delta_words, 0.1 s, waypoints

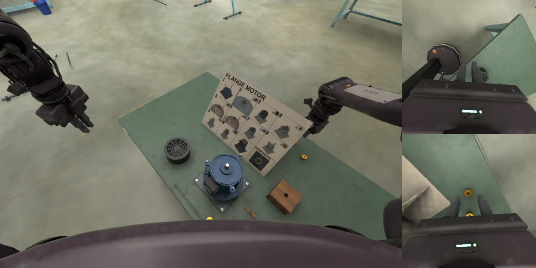R 479 635 427, 0 100 0, 98 0 20, 42. L -360 397 302, 0 100 0, 17 0 99, 12. Base. Camera 1479, 0 82 57, 100 0 0

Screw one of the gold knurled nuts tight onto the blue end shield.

R down 6 L right 0 ccw 1 B500500500
